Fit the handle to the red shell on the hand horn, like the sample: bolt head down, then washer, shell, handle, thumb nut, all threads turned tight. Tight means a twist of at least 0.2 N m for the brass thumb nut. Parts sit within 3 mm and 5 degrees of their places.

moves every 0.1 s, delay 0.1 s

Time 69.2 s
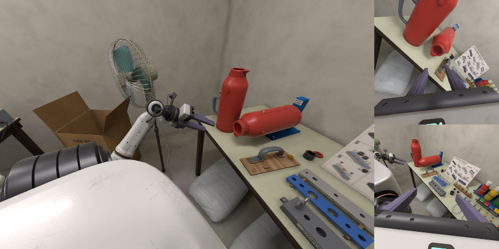C535 R570519179531553579592504462128e539554103 L527584372585549521553425461055e430596314 E554535

L502500500 B512500462
R500500500 B516499451
R500500499 L501500500 B518499441
B520499434
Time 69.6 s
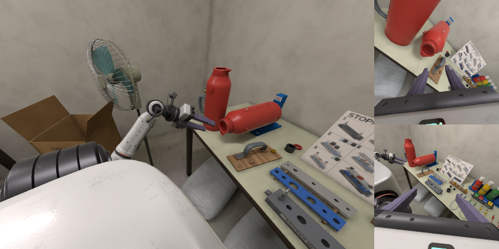C535 R570519179531553579592504462128e537554102 L528583372585549521553425461055e434596316 E554535

B522499429
L501500500 B523498427
B523498427
B522498429
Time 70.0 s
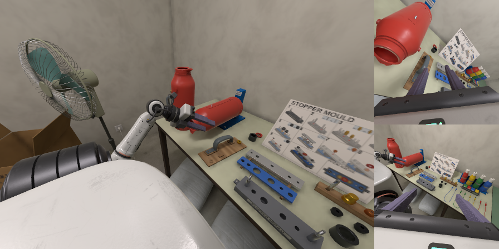C535 R570519179531553579592504461128e537554102 L528584372585549521553425461055e434596316 E554535

B520499433
B518499440
B516499449
L499500500 B513499459
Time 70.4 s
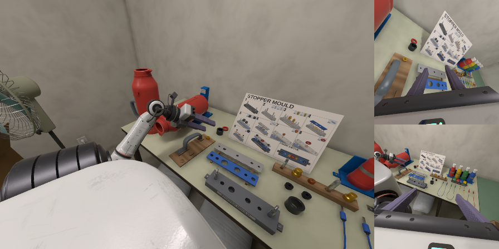C535 R570519179531553579592504461128e538554103 L528584372584549521553425461055e433596316 E554535

B509500470
L498500500 B505500483
R500500501 L497500500
R500500501
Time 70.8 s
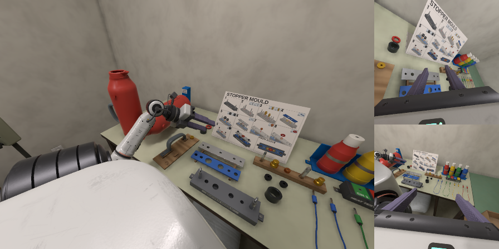C535 R570519179531553579592504462128e539554103 L528584372584549521553425461055e430596314 E554535

hold
hold
hold
L495502500501501503500
